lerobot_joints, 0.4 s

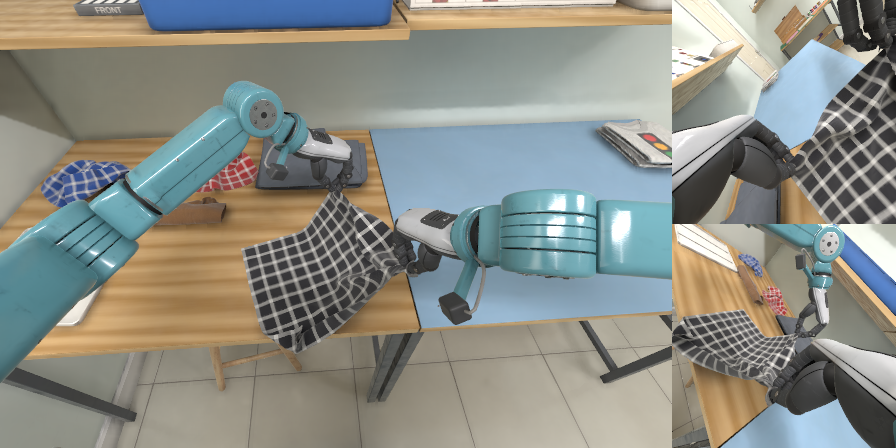R joints 93 41 -94 132 46 -67 58, 430 -63 944, 9 -2 -100, 76 64 6, 0, tips 16 41 123, 21 56 125, 5 57 125. L joints 66 25 -48 82 65 -68 -19, 602 84 929, 9 -5 -99, -52 85 -9, 0, tips 15 -44 122, 21 -55 125, 5 -54 124. Torso joints 279. Base. Head 9 49. Camera 157 12 1331, 65 10 -75, 15 -99 0
{"right_j1.pos": 93.0, "right_j2.pos": 40.9, "right_j3.pos": -93.8, "right_j4.pos": 131.6, "right_j5.pos": 45.8, "right_j6.pos": -66.5, "right_j7.pos": 58.3, "right_grip.pos": 0, "right_thumb_x.pos": 16.1, "right_thumb_y.pos": 41.1, "right_thumb_z.pos": 122.9, "right_index_x.pos": 20.8, "right_index_y.pos": 56.2, "right_index_z.pos": 125.0, "right_middle_x.pos": 4.6, "right_middle_y.pos": 56.7, "right_middle_z.pos": 124.6, "left_j1.pos": 65.8, "left_j2.pos": 24.6, "left_j3.pos": -48.1, "left_j4.pos": 82.3, "left_j5.pos": 65.3, "left_j6.pos": -67.9, "left_j7.pos": -19.1, "left_grip.pos": 0, "left_thumb_x.pos": 14.9, "left_thumb_y.pos": -43.7, "left_thumb_z.pos": 122.5, "left_index_x.pos": 21.0, "left_index_y.pos": -55.3, "left_index_z.pos": 124.5, "left_middle_x.pos": 4.6, "left_middle_y.pos": -54.2, "left_middle_z.pos": 123.8, "t1.pos": 278.5, "forward.pos": 0.0, "left.pos": 0.0, "turn_left.pos": 0.0, "pan.pos": 8.7, "tilt.pos": 48.8}

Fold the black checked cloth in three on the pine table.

{"right_j1.pos": 102.8, "right_j2.pos": 45.2, "right_j3.pos": -90.2, "right_j4.pos": 127.7, "right_j5.pos": 61.8, "right_j6.pos": -61.6, "right_j7.pos": 41.9, "right_grip.pos": 0, "right_thumb_x.pos": 16.2, "right_thumb_y.pos": 45.4, "right_thumb_z.pos": 121.7, "right_index_x.pos": 20.6, "right_index_y.pos": 52.3, "right_index_z.pos": 123.7, "right_middle_x.pos": 4.6, "right_middle_y.pos": 54.9, "right_middle_z.pos": 123.8, "left_j1.pos": 68.1, "left_j2.pos": 29.8, "left_j3.pos": -45.3, "left_j4.pos": 97.4, "left_j5.pos": 57.2, "left_j6.pos": -74.1, "left_j7.pos": 2.3, "left_grip.pos": 0, "left_thumb_x.pos": 16.9, "left_thumb_y.pos": -57.7, "left_thumb_z.pos": 117.5, "left_index_x.pos": 20.2, "left_index_y.pos": -44.6, "left_index_z.pos": 120.2, "left_middle_x.pos": 4.6, "left_middle_y.pos": -50.4, "left_middle_z.pos": 122.7, "t1.pos": 278.9, "forward.pos": 0.0, "left.pos": 0.1, "turn_left.pos": 0.0, "pan.pos": 8.7, "tilt.pos": 48.8}
